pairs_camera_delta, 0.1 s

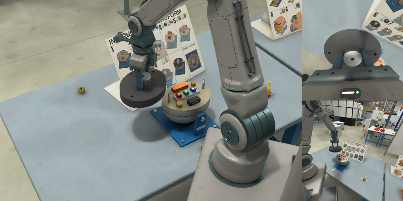R -28 -71 1350, 0 75 66, 35 -62 70, 51. Base. Camera 1079, 1 -75 -66

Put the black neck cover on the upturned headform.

position x=+30 y=-18 z=+8 rotation rx=+0.4 ry=+16.1 rz=+14.3 grip=-10 | base forward=+0 left=+0 turn_left=+0.0
